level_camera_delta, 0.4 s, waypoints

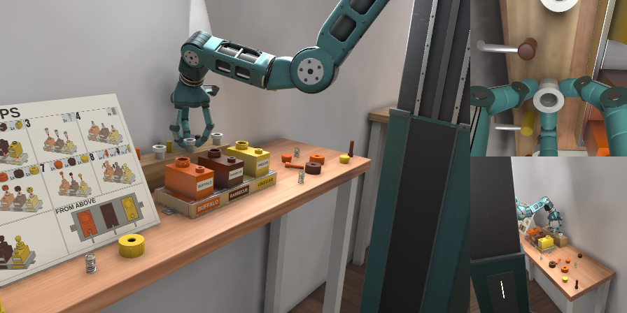R -103 297 1063, 1 100 0, 37 0 -93, 26, tips 0 -21 152, 18 11 152, -18 11 152. Base. Camera 397, 1 30 95, 100 -4 0

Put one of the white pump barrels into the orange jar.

R500461500500500500485t500507497i491495496m508495496 B500500500
